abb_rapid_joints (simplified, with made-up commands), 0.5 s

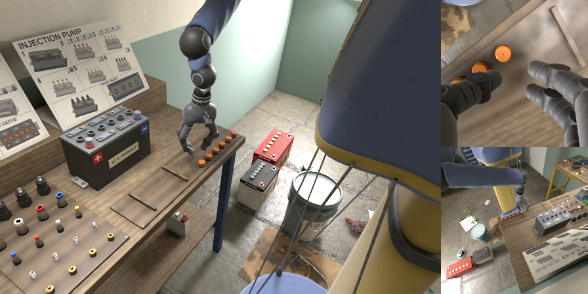R joints 80 29 -114 119 -66 -24 134, 542 -64 908, 3 3 -100, 73 68 4, 28, tips 0 -26 177, 15 25 178, -15 24 178. Torso joints 922. Base. Camera 167 704 1565, 28 -74 -61, -91 -41 9
MoveAbsJ [79.9,29.2,-114.1,119.2,-66.1,-23.5,133.9], v10, fine, tool0;
g_MoveTo 27.6;
Set_thumb [0.0,-25.7,176.6];
Set_index [15.2,24.6,177.5];
Set_middle [-15.2,24.2,178.0];
Set_torso [922.0];
Set_base [0.0,0.0,0.0];

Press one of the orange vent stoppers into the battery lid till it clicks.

MoveAbsJ [76.6,29.9,-113.6,119.5,-66.4,-26.7,135.4], v60, fine, tool0;
g_MoveTo 27.5;
Set_thumb [0.0,-25.5,176.4];
Set_index [15.2,24.7,177.5];
Set_middle [-15.2,24.3,178.0];
Set_base [-0.1,0.0,0.0];
